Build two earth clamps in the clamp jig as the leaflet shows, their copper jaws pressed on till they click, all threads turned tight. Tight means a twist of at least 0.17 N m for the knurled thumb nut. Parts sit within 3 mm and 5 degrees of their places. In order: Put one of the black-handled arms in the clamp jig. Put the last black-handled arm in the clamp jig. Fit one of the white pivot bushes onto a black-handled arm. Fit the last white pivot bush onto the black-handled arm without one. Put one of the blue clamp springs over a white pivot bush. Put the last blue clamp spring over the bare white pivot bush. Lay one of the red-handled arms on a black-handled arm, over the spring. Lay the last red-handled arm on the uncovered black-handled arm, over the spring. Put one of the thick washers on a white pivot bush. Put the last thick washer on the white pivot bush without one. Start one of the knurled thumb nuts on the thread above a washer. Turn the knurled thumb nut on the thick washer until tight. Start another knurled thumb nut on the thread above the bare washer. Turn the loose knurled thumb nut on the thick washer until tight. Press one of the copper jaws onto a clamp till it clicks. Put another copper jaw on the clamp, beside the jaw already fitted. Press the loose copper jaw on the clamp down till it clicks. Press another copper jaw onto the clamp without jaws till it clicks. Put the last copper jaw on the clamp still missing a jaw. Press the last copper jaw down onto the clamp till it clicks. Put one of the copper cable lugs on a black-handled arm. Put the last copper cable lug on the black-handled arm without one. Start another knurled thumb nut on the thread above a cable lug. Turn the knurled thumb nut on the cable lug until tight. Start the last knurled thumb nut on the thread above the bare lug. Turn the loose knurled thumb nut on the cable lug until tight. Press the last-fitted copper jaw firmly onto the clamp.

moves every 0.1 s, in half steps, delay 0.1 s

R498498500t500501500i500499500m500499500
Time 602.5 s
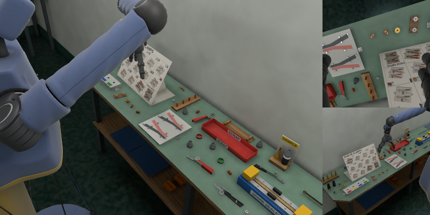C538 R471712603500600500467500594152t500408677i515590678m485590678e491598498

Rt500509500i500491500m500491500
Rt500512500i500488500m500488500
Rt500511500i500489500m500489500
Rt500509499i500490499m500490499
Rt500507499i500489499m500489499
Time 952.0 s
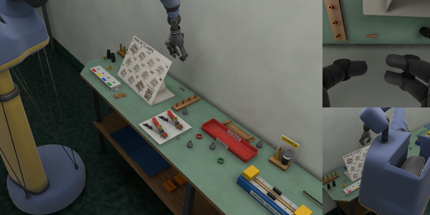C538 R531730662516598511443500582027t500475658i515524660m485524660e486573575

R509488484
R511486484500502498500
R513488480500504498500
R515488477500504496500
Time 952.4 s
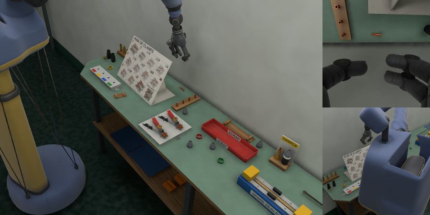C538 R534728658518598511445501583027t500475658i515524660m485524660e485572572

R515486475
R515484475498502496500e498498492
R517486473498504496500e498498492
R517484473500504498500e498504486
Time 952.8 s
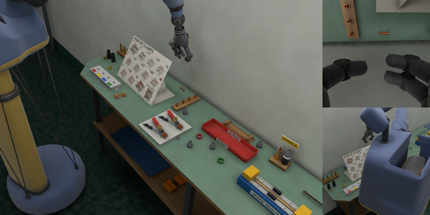C538 R539726653520597510446503584027t500475658i515524660m485524660e484571568

R517486467500504498500e495502480
R517486467500504496500
R517486467500504496500
R517488465500504498500
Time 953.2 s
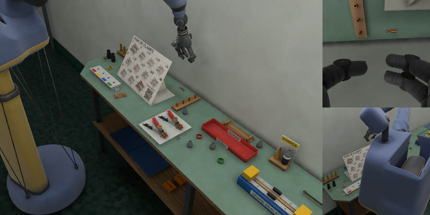C538 R543724647522597510449503586027t500475658i515524660m485524660e483571563

R517488465500504498500
R517488463498504496500
R515490463498506496500
R513490464500506498500
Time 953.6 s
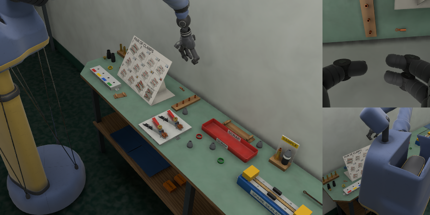C538 R548722639524597508451504587027t500475658i515524660m485524660e481572557

R513492462500504498500
R513494462500504498500
R511496462500504498500e497518478
R511496464500504498500e495520472
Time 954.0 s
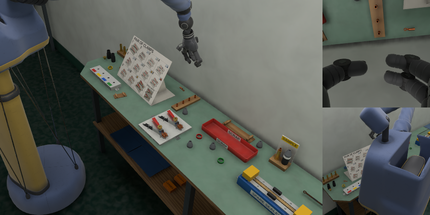C538 R551721630525596508455505589027t500475658i515524660m485524660e479573549

R509498464500504498500e497524476
R507500464500504498500e497526476
R505502466500504500500e497530474
R505504468500504500500e497532476
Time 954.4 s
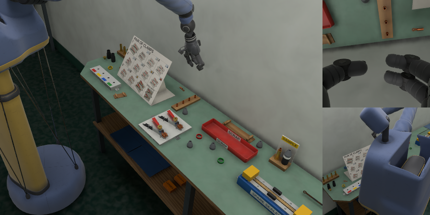C538 R554722622526596508458504590027t500475658i515524660m485524660e477576542

R503506470500504500500e497532476
R501508470e497536476
R501508472500502500500e497536476
R499510474500504500500e497540476
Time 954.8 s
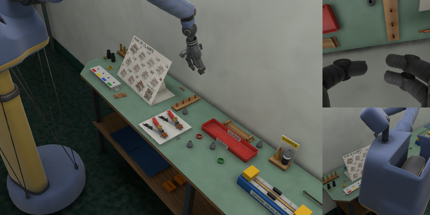C538 R555724616526596507459504591027t500475658i515524660m485524660e476579538

R497512478e499542480
R495516480500502500500e499542482
R495514484500502502500e499544482
R494516486e499548482
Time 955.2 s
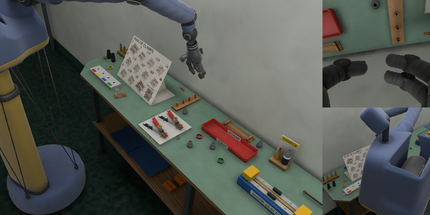C538 R555729611525597507461503592027t500475658i515524660m485524660e475586533

R494518488500500502500e499548484
R494518492e500542488
R492518494500500502500e500540490
R490520496e502542494
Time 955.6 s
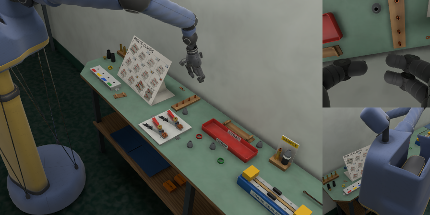C538 R554734609524597507461502592027t500475658i515524660m485524660e474593530

R490520500500500502500e500546490
R490520502502498502500e502546494
R492518506502498502500e504542500
R488520506500498502500e504540502
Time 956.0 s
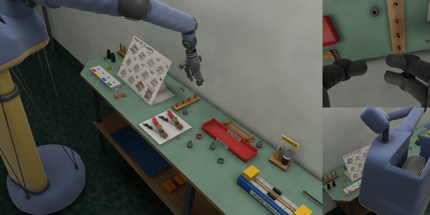C538 R553738610522597508460501592027t500475658i515524660m485524660e474598528

R490518508500498502500e504542502
R490518512500498502500
R490516514500498502500
R489516516500496502500
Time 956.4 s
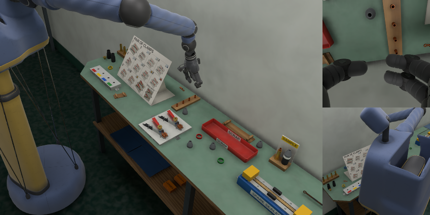C538 R551743612520598509459500591027t500475658i515524660m485524660e475605529

R489516518
R491514518500496500500
R491512520500496502500
R491512522500496502500
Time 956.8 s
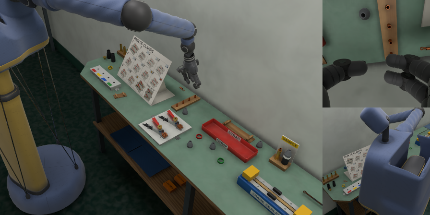C538 R550747616519598510456500590027t500475658i515524660m485524660e476610530

R491512522500496500500
R493508522500496500500
R493506522500494502500e509528516
R493506522e511522518
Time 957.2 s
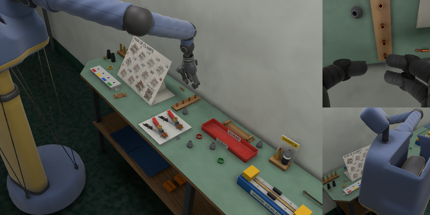C538 R548751622517598510453499588027t500475658i515524660m485524660e477616533

R493506528500494500500e511520522
R491508532500494500500
R493504534500494500500
R493504528500494500500
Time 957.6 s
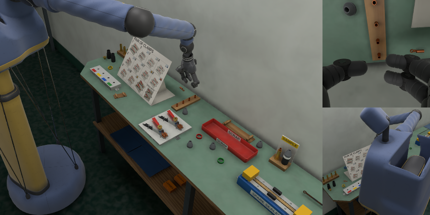C538 R548753628516598511449499586027t500475658i515524660m485524660e479620537

R495502520500496500500
R495500520500496500500
R495498520500496500500e509512520
R495498520500496500500e511508524
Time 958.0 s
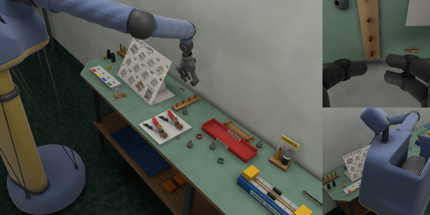C538 R547754632515598511447499585027t500475658i515524660m485524660e480622539

R497496520500496500500
R497498518498496500500
R495500516498496500500
R495496516500496498500
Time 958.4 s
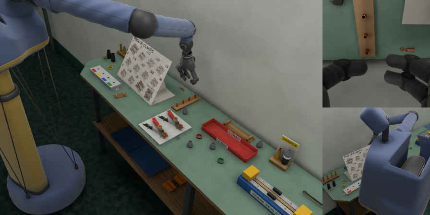C538 R547754636515598511444499583027t500475658i515524660m485524660e481623542

R496494512
R496494512500498500500
R498496512500498500500e507506518
R498496510e507502516
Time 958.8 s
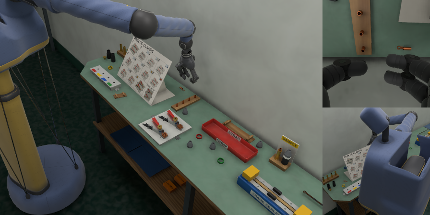C538 R547754639515598511443499582027t500475658i515524660m485524660e482624544

R496496508500498500500e504504512
R496496506e504506512
R496496504
R496496504500498498500
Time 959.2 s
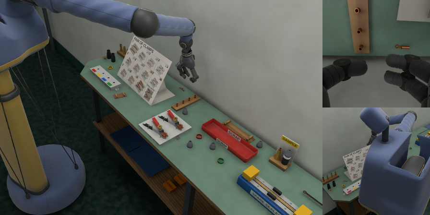C538 R547754641515598511442499581027t500475658i515524660m485524660e482624546

hold
R498496500
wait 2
R494502506
R490510514
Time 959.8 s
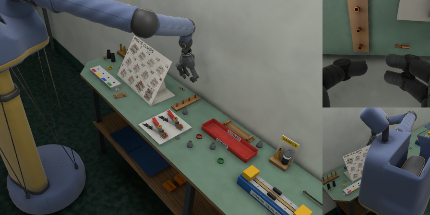C538 R547754642515598511441500581027t500475658i515524660m485524660e483624546

R487522524
R485532533
R483538539
R481540539
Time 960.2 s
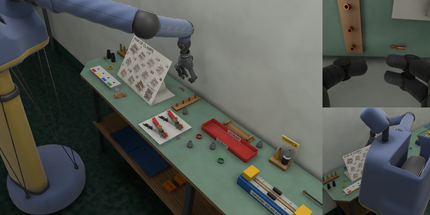C538 R544760648515598512441500581027t500475658i515524660m485524660e484629552

R479542539
R479540539
R481540539
R483542537
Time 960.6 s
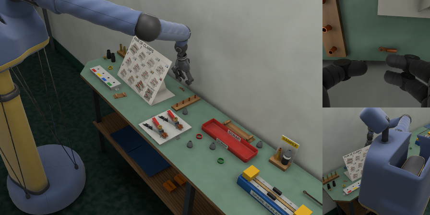C538 R541770657515598511441500581027t500475658i515524660m485524660e485636560

R487546532
R491546526
R495540518
R498532512
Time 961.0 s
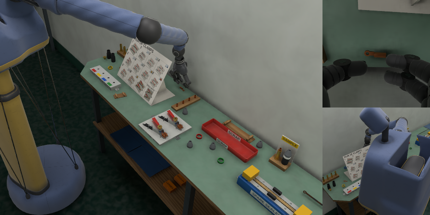C538 R539781664515598511441500581027t500475658i515524660m485524660e486643567

R498520504
R498512502
R498506502500500500500
R498502502
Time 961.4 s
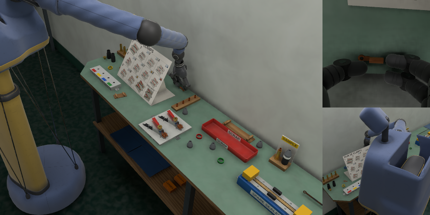C538 R539786665515598511441500581027t500475658i515524660m485524660e486646570

hold
hold
hold
Rt500506500i500492500m500495500
Ri500490500
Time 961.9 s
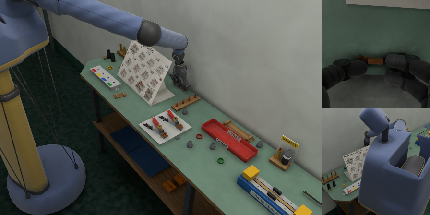C538 R539787665515598511441500581025t500476658i515523660m485523660e486646570

Ri500495500m500495500
Rt500503500i500495500m500495500
Rt500498500i500500499m500495500
Rt500499499i500498499m500499499
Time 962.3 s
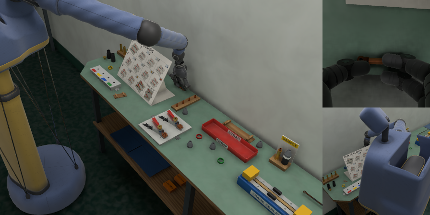C538 R539787665515598511441500581016t500479659i515518661m485517660e486646570

Rt500501498i500497498m500500499
Rt500505498i500495499m500498499
hold
Rm500498499
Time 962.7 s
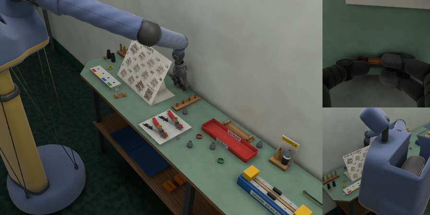C538 R539787665515598511441500581015t500479659i515517661m485516659e486646570

Ri500494497
hold
hold
R496490498
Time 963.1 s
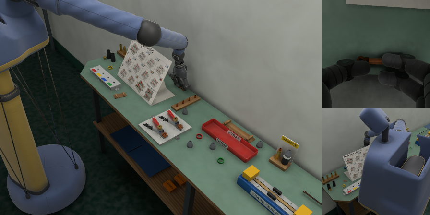C538 R539787665515598511441500581014t500479659i515518661m485514659e486646570

R494482498
R494478498e502490500
R494480498
hold
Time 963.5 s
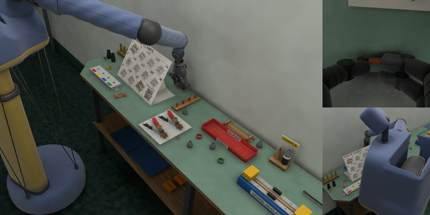C538 R538783665515598511441500581014t500479659i515518661m485514659e486643568

hold
R498496500
hold
R498494498
R500486494
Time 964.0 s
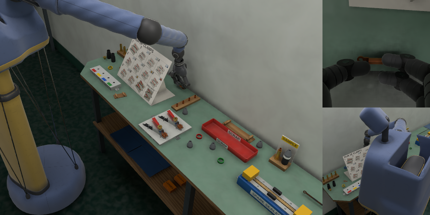C538 R538783665515598511441500581014t500479659i515518661m485514659e486643569

R502476490
R505460478
R511448466
R522450449
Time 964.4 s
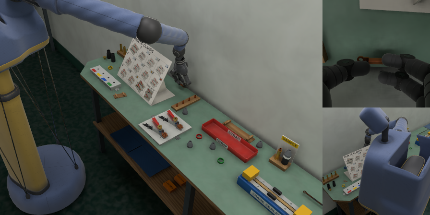C538 R540776660515598511441500581014t500479659i515518661m485514659e486639563

R532462435
R538474429
R540482427
R539484419
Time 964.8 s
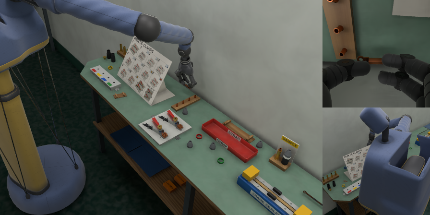C538 R549770645515598511441500581014t500479659i515518661m485514659e484632554

R529484413
R503484408500498498500
R477486407498496498500
R447490416498496500500
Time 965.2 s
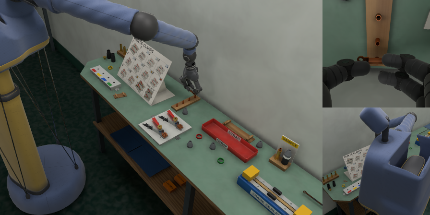C538 R551768625516598511440501580014t500479659i515518661m485514659e481624541

R428494426500496500500
R418496433500494500500
R416498437500494500500
R412500445500494500500t500503499i500493496
